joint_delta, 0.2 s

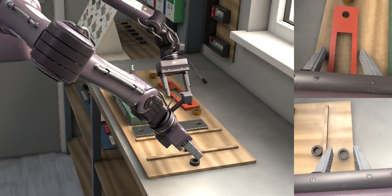R joints 83 76 -121 113 -12 -31 -79, 523 -322 57, 68 3 -73, 5 -100 0, 42. L joints 82 22 -124 48 -25 45 -125, 645 115 28, 5 -61 -79, -100 -8 0, 70. Torso joints 765. Base. Camera 60 -1318 698, 28 87 -41, 95 -30 3

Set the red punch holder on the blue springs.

L501500500501499500500460 B500500500
